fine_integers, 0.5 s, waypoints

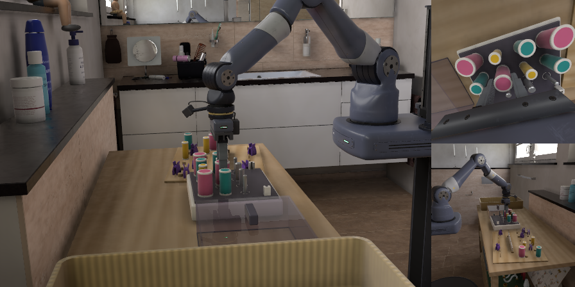R 563 246 897, 0 0 -100, 0 -100 0, 37. Base. Camera 703 1532 1256, -9 -97 -23, -99 10 -3
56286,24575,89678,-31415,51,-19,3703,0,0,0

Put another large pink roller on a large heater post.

56286,24575,89078,-31436,-3,-19,5203,28,-69,-10
